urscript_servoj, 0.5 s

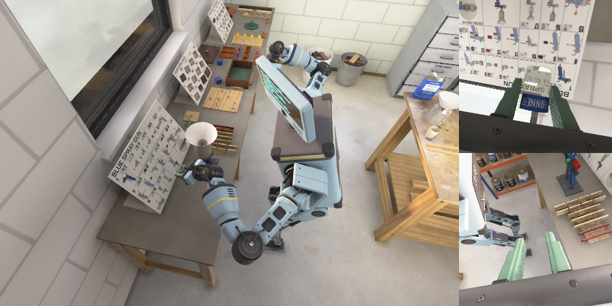R joints 115 111 -66 117 -33 95 -64, 262 -410 1166, 9 73 -67, 99 -11 1, 30. L joints 122 65 -88 123 57 -55 -128, 571 247 1126, 80 -25 -54, 30 95 0, 40. Torso joints 438. Base. Camera 228 811 2079, 12 -59 -79, -98 -21 1
servoj([2.0021, 1.9355, -1.1562, 2.0391, -0.5736, 1.6532, -1.1175]) # right
rq_move(186) # right
servoj([2.1356, 1.1383, -1.5430, 2.1447, 0.9863, -0.9644, -2.2273]) # left
rq_move(163) # left
set_torso([0.438])
set_base([0.000, 0.000, 0.0000])

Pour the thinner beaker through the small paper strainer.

servoj([2.0025, 1.9356, -1.1550, 2.0396, -0.5734, 1.6532, -1.1163]) # right
servoj([2.3125, 0.9474, -1.4647, 2.1059, 1.1399, -1.1747, -2.1570]) # left
rq_move(176) # left
